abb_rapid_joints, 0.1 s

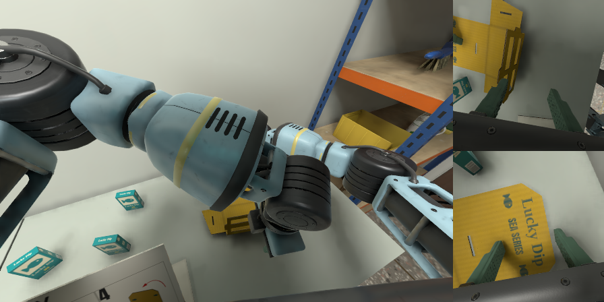R joints 95 20 -89 62 92 -68 -56, 594 -91 16, -2 30 -95, 100 9 1, 77. L joints 131 -8 -102 109 96 -74 30, 309 -103 176, 15 1 -99, -98 -9 -15, 62. Torso joints 442. Base. Camera 174 -7 559, 72 -6 -69, -8 -100 0
T_ROB_R: MoveAbsJ [95.3,20.0,-89.0,62.4,92.2,-67.5,-56.0], vmax, fine, tool0;
T_ROB_R: g_MoveTo 76.5;
T_ROB_L: MoveAbsJ [131.4,-8.1,-102.2,108.6,96.0,-74.5,29.8], vmax, fine, tool0;
T_ROB_L: g_MoveTo 61.6;
Set_torso [442.3];
Set_base [0.0,0.0,0.0];

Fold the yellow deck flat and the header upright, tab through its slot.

T_ROB_R: MoveAbsJ [95.1,20.1,-89.1,62.6,91.8,-67.1,-55.9], vmax, fine, tool0;
T_ROB_R: g_MoveTo 76.7;
T_ROB_L: MoveAbsJ [131.3,-8.0,-102.2,108.4,96.2,-74.6,29.4], vmax, fine, tool0;
Set_base [-0.1,0.1,0.0];
